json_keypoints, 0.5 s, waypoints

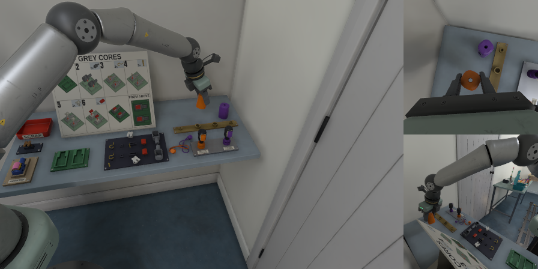R 667 -400 85, 24 -25 -94, -80 -59 -5, 41. Base. Camera -150 -444 617, 75 4 -66, 10 -99 5
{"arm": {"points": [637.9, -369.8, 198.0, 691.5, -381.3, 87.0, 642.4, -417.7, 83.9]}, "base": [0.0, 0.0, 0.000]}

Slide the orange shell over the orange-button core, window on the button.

{"arm": {"points": [588.9, -370.8, 221.5, 602.6, -405.1, 106.9, 581.5, -407.7, 107.1]}}
